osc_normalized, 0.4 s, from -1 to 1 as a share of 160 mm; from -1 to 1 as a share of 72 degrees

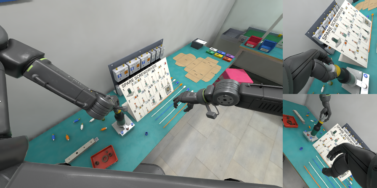R 402 -167 257, 0 0 -100, 50 87 0, 31, tips 13 18 105, 20 61 105, 5 61 105, -8 34 56, -18 33 50. L 397 156 221, -1 -5 -100, -98 -19 1, 20, tips 14 -22 104, 20 -55 105, 4 -55 105, -9 -36 47, -18 -35 43. Base. Head 4 52. Camera 128 6 703, 61 5 -79, 8 -100 0

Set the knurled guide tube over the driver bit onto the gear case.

[0.001, 0.004, 0.000, 0.000, 0.000, 0.000, 0.24, 0.000, 0.000, 0.000, 0.000, 0.000, 0.000, 0.000, 0.000, 0.000, 0.000, 0.000, 0.000, 0.000, 0.000, 0.000, -0.006, 0.011, -0.006, 0.007, 0.004, -0.620, 0.86, 0.000, 0.000, 0.000, 0.000, 0.007, 0.000, 0.004, -0.010, 0.003, 0.000, 0.000, 0.000, 0.000, 0.000, 0.000, 0.000, 0.000, 0.000, 0.000, 0.000]
